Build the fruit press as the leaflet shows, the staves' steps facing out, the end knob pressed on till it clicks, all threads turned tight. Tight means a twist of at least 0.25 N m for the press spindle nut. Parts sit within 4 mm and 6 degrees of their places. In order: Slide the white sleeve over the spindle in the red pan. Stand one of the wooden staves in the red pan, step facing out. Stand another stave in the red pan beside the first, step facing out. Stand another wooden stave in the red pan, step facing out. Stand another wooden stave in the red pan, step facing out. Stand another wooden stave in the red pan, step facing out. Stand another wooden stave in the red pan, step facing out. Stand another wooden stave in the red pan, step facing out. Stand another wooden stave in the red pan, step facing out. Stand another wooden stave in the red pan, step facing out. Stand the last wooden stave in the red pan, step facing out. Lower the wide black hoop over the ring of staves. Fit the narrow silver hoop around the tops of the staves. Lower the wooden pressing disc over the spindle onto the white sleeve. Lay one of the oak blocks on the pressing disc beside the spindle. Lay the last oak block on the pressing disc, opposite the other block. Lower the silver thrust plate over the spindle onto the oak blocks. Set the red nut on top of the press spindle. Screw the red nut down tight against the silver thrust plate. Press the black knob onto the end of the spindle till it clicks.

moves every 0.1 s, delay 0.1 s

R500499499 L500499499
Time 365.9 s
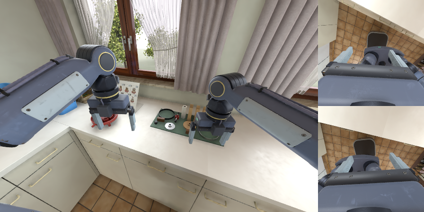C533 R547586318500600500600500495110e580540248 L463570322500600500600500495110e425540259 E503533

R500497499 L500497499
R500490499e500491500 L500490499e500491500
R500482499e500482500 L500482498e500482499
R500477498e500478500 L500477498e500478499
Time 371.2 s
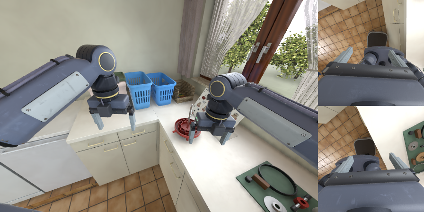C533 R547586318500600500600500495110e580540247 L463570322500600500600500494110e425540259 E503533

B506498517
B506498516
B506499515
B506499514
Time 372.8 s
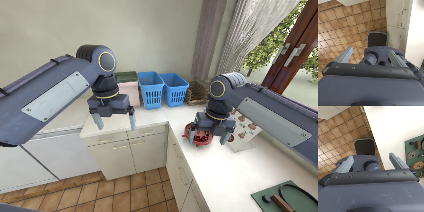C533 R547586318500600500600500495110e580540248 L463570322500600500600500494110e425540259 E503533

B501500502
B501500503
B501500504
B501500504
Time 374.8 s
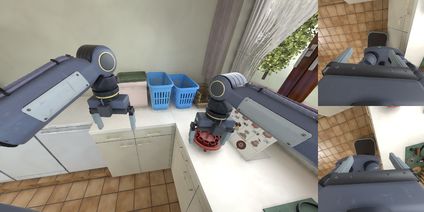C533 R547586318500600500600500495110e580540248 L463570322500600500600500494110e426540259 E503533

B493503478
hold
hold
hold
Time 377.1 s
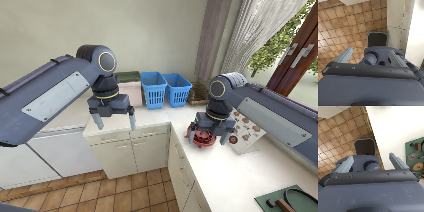C533 R547586318500600500600500495110e580540248 L463570322500600500600500494110e425540259 E503533

E437511
E404517
E376522
E357526
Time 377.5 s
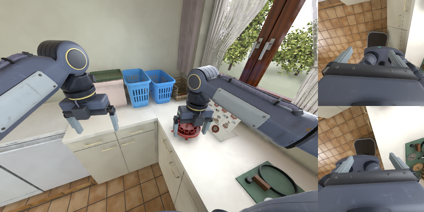C535 R527585326500600500599500516110e574539265 L444569312500600500599500516110e421539243 E491535

E348527
E351527
E364524
E389520
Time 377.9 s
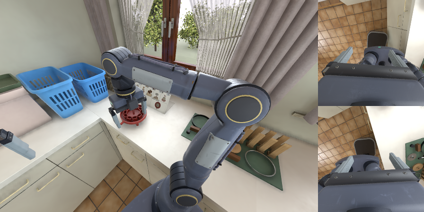C542 R465583324500600500571500571110e539537302 L406567264500600500571500570110e428536194 E455542

E423514
hold
hold
hold
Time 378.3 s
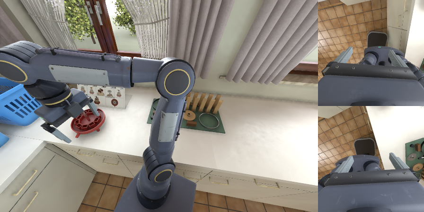C546 R432581304500600500538500592110e508535312 L400565226500600500538500592110e447535170 E432546

hold
hold
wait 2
R496501502501506502460
R491503505502514504460
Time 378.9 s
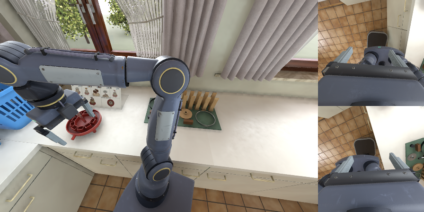C546 R430581302500600500536500593110e507535312 L400565224500600500536500593110e448535169 E431546

R488506508504527506460
R487506511507539509500
R487507514510548510466
R490507516512551509500
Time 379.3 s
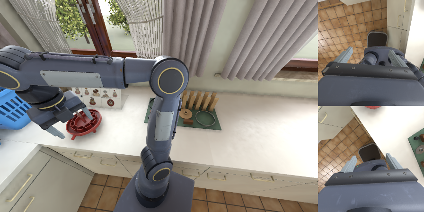C546 R425584306493599508568499573081e506535312 L400565224500600500536500593110e448535169 E431546

R493509520515553506500
R497511524516554504500
R502513529516554501500
R509515534515553498500
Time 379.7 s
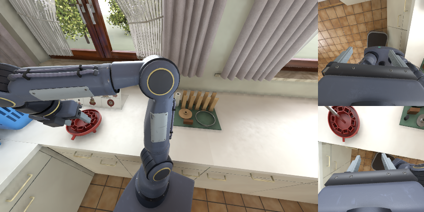C546 R421588315500595532600499504062e499534309 L400565224500600500536500593110e448535169 E431546

R517519541514550496500
R525522546512544494500
R531523548508537494500
R536523549506531494500
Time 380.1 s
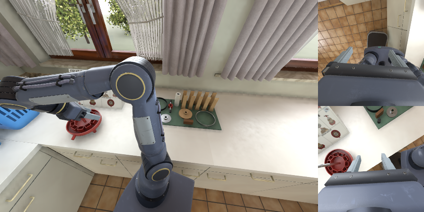C546 R428596332533586540577500437062e486534306 L400565224500600500536500593110e449535169 E431546

R540523548505524495500
R542523547504519495500
R543522546502515496500
R544521545502513497500
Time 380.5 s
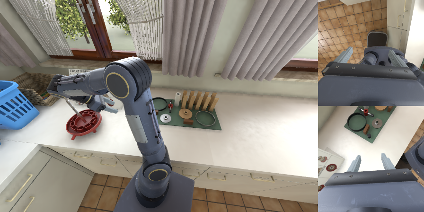C546 R444606352553580529547500412062e482536310 L400565224500600500536500593110e449535168 E431546

R546520543501511498500
R548520543501509498500
R549519542501507498500
R551519541501507498500
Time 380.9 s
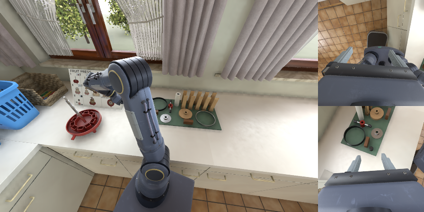C546 R463615371561577520531500405062e482537315 L400565224500600500536500593110e448535168 E431546

R552518539501506498500
R552517537501505499500
R553517535501504499500
R554516534501503499500
